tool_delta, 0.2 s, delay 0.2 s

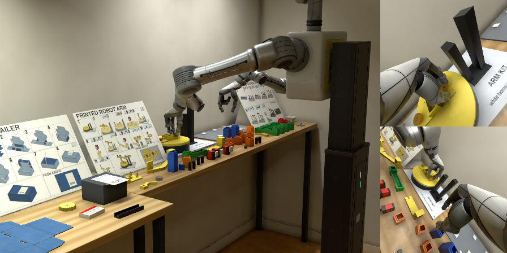R 186 412 2493, 0 100 0, -99 0 15, 20, tips 14 25 134, 17 76 135, 7 47 80, -11 43 71. L -78 515 2417, 0 100 0, 61 0 -79, 22, tips 15 -32 134, 26 -69 135, 7 -71 135, -11 -45 61. Base. Camera 604, 0 20 98, 100 0 0

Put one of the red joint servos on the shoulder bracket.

R499500500t500499500i500500500m500500500r500500499 L501499500501499412495t500494499i500501500m499502499r500501509 B500500500
